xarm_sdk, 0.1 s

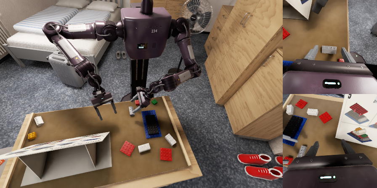R 478 -296 120, 60 22 -77, 34 -94 0, 76. L 414 -138 81, 0 -64 -77, -100 0 0, 78. Base. Camera 888 -215 781, -62 16 -77, 20 98 5
right.set_servo_cartesian([478.0, -296.4, 119.5, -179.7, -39.9, 19.6])
right.set_gripper_position(590)
left.set_servo_cartesian([414.5, -137.8, 80.6, -180.0, -39.9, -90.2])
left.set_gripper_position(604)
base.move(0.0, 0.0, 0.0)

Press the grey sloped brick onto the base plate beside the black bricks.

right.set_servo_cartesian([478.1, -296.3, 119.5, -179.7, -39.9, 19.7])
left.set_servo_cartesian([414.6, -137.9, 80.6, -180.0, -40.0, -90.1])
base.move(-0.1, -0.1, 0.0)
